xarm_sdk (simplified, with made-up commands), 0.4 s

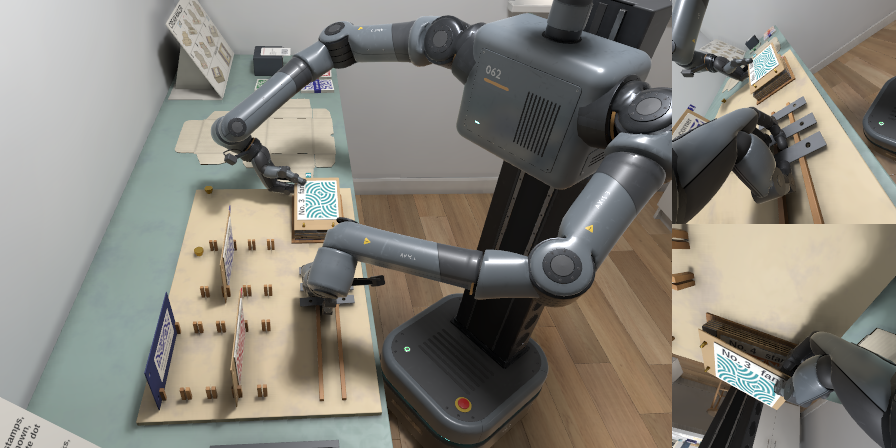R 362 -392 77, -65 76 -9, -5 -16 -99, 0, tips 17 39 123, 24 55 125, 6 54 124, -14 42 56. L 512 -82 19, 0 -1 -100, 38 93 -1, 7, tips 17 -29 107, 25 -61 109, 6 -44 67, -13 -41 59. Base. Camera 924 459 814, -48 -59 -65, -80 60 3
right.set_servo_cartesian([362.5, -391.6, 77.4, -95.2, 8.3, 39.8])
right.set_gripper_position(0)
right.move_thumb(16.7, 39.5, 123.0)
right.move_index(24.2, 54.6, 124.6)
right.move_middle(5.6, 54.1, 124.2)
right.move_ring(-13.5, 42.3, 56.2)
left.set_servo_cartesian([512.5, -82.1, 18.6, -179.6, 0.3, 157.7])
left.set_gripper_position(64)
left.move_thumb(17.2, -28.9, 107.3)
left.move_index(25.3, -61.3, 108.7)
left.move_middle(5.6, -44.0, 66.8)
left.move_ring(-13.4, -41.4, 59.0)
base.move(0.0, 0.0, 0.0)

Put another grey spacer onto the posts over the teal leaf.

right.set_servo_cartesian([362.6, -391.5, 75.4, -95.1, 8.3, 39.8])
right.move_thumb(20.2, 61.0, 114.1)
right.move_index(23.2, 42.1, 119.2)
right.move_middle(5.6, 44.2, 119.1)
right.move_ring(-13.4, 42.4, 56.1)
left.set_servo_cartesian([513.4, -80.4, 16.7, -179.9, 0.2, 157.8])
left.set_gripper_position(0)
left.move_thumb(18.0, -31.3, 106.2)
left.move_index(25.3, -57.8, 107.6)
left.move_middle(5.6, -43.9, 67.3)
left.move_ring(-13.3, -41.5, 58.9)
